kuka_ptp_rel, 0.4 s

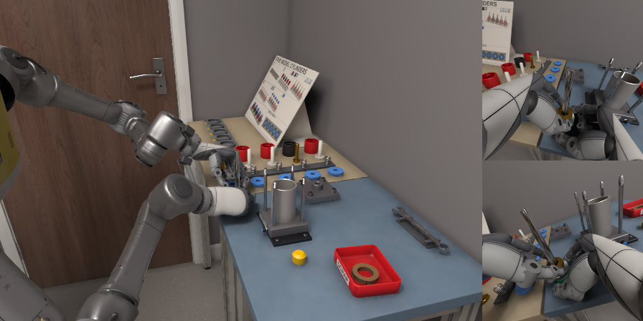R joints 27 22 -55 109 -10 -59 118, 618 51 16, 31 75 -58, 92 -38 0, 27, tips 14 20 134, 17 78 135, 7 48 68, -11 47 60. L joints 43 43 -64 123 8 -77 125, 617 58 50, 28 -55 -79, -89 -45 0, 17, tips 15 -27 135, 16 -75 135, 7 -46 80, -11 -43 71. Torso joints 652. Base. Camera 444 -741 500, 21 89 -42, 97 -24 -2

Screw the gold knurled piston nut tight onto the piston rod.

R: PTP_REL {A1 0.11, A2 0.04, A3 0.05, A4 0.13, A5 0.17, A6 -0.16, A7 -0.04}
R: GRIP(11.3)
L: PTP_REL {A1 3.47, A2 8.46, A3 -1.72, A4 -2.52, A5 12.35, A6 24.04, A7 -15.08}
L: GRIP(1.0)
L: SET_thumb({thumb_x 0.0, thumb_y -10.1, thumb_z -3.9})
L: SET_index({index_x 0.9, index_y 9.0, index_z -2.8})
L: SET_middle({middle_x 0.0, middle_y 0.1, middle_z -4.1})
L: SET_ring({ring_x 0.0, ring_y 0.0, ring_z -3.1})
SET_torso({t1 -1.5})
